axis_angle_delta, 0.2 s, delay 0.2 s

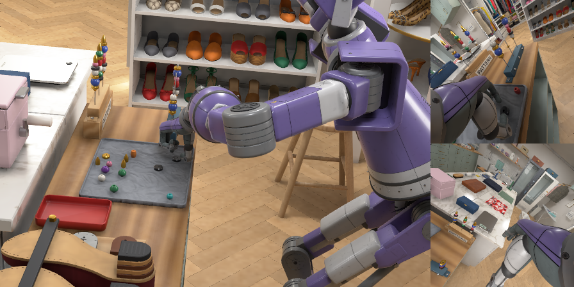R 517 -324 421, 0 0 -100, 100 0 0, 96, tips 15 -12 123, 21 106 124, 4 106 125, -13 107 122. L 473 54 15, 2 -2 -100, -71 70 -3, 16, tips 17 -25 106, 17 -69 108, 6 -43 74, -10 -40 66. Base. Camera 343 1640 879, 2 -89 -46, -99 -7 9

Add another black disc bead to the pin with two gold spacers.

left position: 0.0 0.1 -1.1; rotation: 0.42 0.61 -0.68 0.8; gripper: 1.6; thumb: 0.0 0.0 0.0; index: 0.0 0.0 0.0; middle: 0.0 0.0 0.0; ring: 0.0 0.0 0.0
base: 0.0 0.0 0.0
